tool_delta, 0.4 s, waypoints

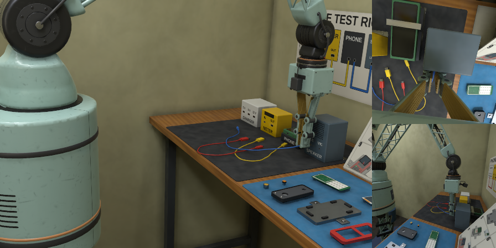R 390 465 1358, 0 100 0, 42 0 -91, 7. Base. Camera 523, 1 30 95, 100 -3 0

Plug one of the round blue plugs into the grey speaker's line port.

R507501500500500500493 B500500500
